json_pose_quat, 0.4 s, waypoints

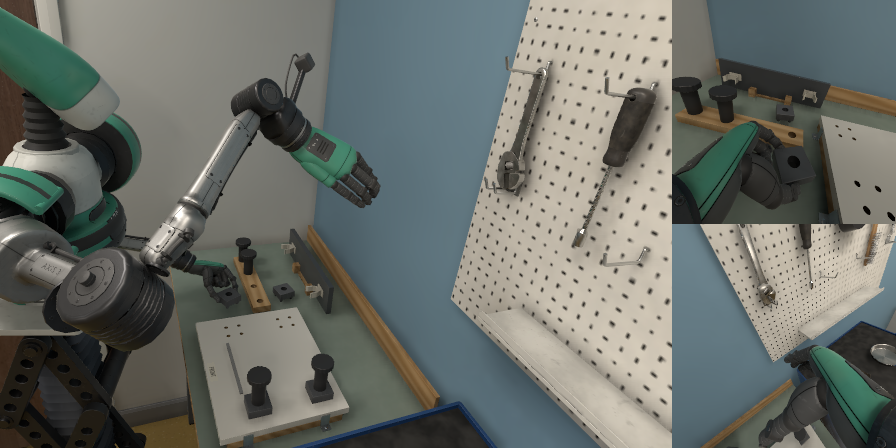R 534 -109 575, 34 66 -67, 82 -56 -13, 96, tips 15 -12 123, 21 106 124, 4 106 125, -13 107 122, -28 104 102. L 297 305 21, 48 -55 -69, -75 -66 0, 31, tips 15 -15 124, 15 -78 125, 7 -45 63, -10 -42 56, -22 -41 51. Base. Camera 384 -870 852, 17 88 -44, 98 -13 11
{"right": {"position": [0.534, -0.109, 0.575], "rotation": [0.239, -0.820, -0.404, -0.327], "gripper": 0.096, "thumb": [0.015, -0.012, 0.123], "index": [0.021, 0.106, 0.124], "middle": [0.004, 0.106, 0.125], "ring": [-0.013, 0.107, 0.122], "little": [-0.028, 0.104, 0.102]}, "left": {"position": [0.297, 0.305, 0.021], "rotation": [0.162, 0.836, -0.381, 0.361], "gripper": 0.031, "thumb": [0.015, -0.015, 0.124], "index": [0.015, -0.078, 0.125], "middle": [0.007, -0.045, 0.063], "ring": [-0.010, -0.042, 0.056], "little": [-0.022, -0.041, 0.051]}, "base": [0.000, 0.000, 0.000]}

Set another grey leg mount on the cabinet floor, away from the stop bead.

{"right": {"position": [0.535, -0.109, 0.575]}, "left": {"position": [0.451, 0.283, 0.059], "rotation": [0.236, 0.735, -0.551, 0.317], "gripper": 0.016, "thumb": [0.016, -0.037, 0.120], "index": [0.017, -0.058, 0.122], "ring": [-0.010, -0.042, 0.055], "little": [-0.021, -0.040, 0.052]}}
